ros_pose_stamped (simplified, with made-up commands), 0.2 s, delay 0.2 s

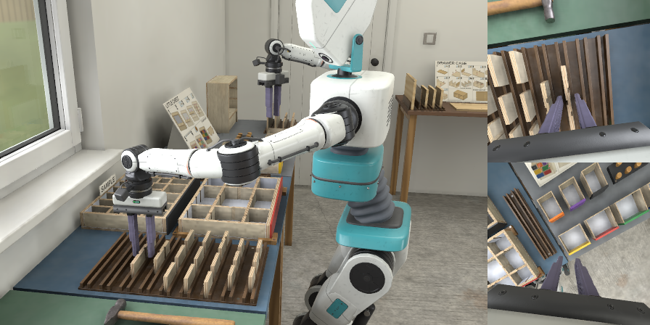R 400 -379 239, 0 0 -100, -45 -89 0, 30. L 498 452 35, 0 0 -100, 98 20 0, 30. Base. Camera -151 1438 666, 33 -89 -32, -94 -35 0
right_pose: {position: {x: 0.3999, y: -0.3788, z: 0.2393}, orientation: {x: -0.973, y: 0.232, z: 0.002, w: 0.000}}
right_gripper: {position: 0.0304}
left_pose: {position: {x: 0.4977, y: 0.4522, z: 0.0345}, orientation: {x: -0.633, y: -0.774, z: 0.000, w: 0.001}}
left_gripper: {position: 0.0302}
base: {forward: 0.0000, left: 0.0000, turn_left: 0.000}

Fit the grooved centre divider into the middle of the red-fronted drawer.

right_pose: {position: {x: 0.3999, y: -0.3788, z: 0.2392}, orientation: {x: -0.973, y: 0.232, z: 0.002, w: 0.000}}
left_pose: {position: {x: 0.4977, y: 0.4523, z: 0.0345}, orientation: {x: -0.633, y: -0.775, z: 0.000, w: 0.001}}
left_gripper: {position: 0.0002}
